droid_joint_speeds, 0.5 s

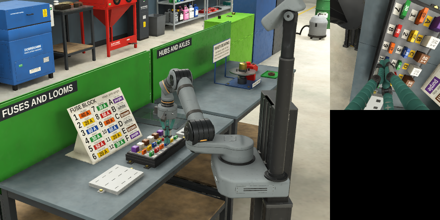R joints 10 67 51 72 -18 66 -31, 325 -472 889, 1 -1 -100, 89 45 0, 2. Torso joints 748. Base. Camera 426 1730 1875, -4 -94 -35, -100 4 0

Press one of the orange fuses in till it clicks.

[-0.23, 0.11, -0.17, 0.20, 0.02, -0.04, 0.13, 1.00, 0.001, 0.000, 0.000, 0.000]
